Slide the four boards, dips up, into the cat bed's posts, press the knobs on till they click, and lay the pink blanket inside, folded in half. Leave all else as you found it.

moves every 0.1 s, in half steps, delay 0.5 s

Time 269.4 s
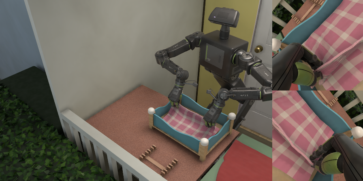C535 R550789607503599516441515420000t516540625i526552626m503547625r490543556l478542551e533740691 L596792559513599510583483554000t516463625i526452625m508452626r490457556l478458551e685729554

R520528521504498502500 L522524522
R518530519 L522524520
R515526517502500502500 L517520517
R513522515 L513518515
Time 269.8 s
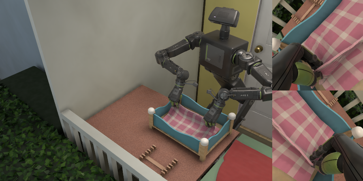C535 R551792608503599517441515421000t516540625i526552626m503547625r490543556l478542551e533741691 L597794560514599510583483554000t516463625i526452625m508452626r490457556l478458551e686730555

R513518511 L511518513500500498500
R509518509 L509516511
R507516510 L509514509
L504508506
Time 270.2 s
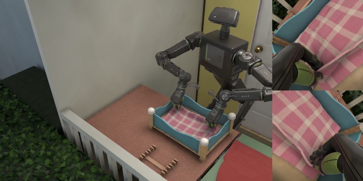C535 R554798612502598519442516420000t516540625i526552626m503547625r490543556l478542551e534745692 L601799564514598511582482554000t516463625i526452625m508452626r490457556l478458551e688731555

R502502504
hold
L502498502
R502498504t502523490 L504498504i495510496
